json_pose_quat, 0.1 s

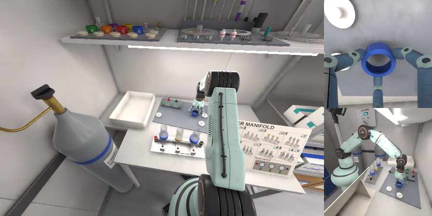R 466 -393 52, 1 -1 -100, 96 28 0, 51, tips 0 -32 145, 29 17 146, -30 17 146. Base. Camera 41 170 724, 63 -35 -69, -48 -87 0
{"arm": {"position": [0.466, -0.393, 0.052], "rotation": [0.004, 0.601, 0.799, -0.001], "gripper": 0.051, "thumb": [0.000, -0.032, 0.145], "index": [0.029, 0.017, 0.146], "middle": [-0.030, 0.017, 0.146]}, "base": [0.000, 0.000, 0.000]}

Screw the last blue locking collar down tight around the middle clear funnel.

{"arm": {"position": [0.452, -0.364, 0.079], "rotation": [0.004, 0.529, 0.849, -0.001], "gripper": 0.037, "thumb": [0.000, -0.001, 0.130], "index": [-0.010, -0.006, 0.120], "middle": [0.009, -0.005, 0.121]}}
